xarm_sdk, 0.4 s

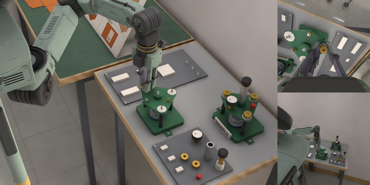R 578 -106 120, 0 0 -100, -28 96 0, 23. Base. Camera 64 -927 1005, 37 62 -69, 86 -50 1
arm.set_servo_cartesian([578.0, -106.5, 120.3, -179.9, 0.1, -163.6])
arm.set_gripper_position(165)
base.move(0.0, 0.0, 0.0)

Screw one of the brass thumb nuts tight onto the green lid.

arm.set_servo_cartesian([578.5, -105.5, 120.2, -179.8, 0.0, -214.1])
arm.set_gripper_position(126)
base.move(0.1, 0.0, 0.0)
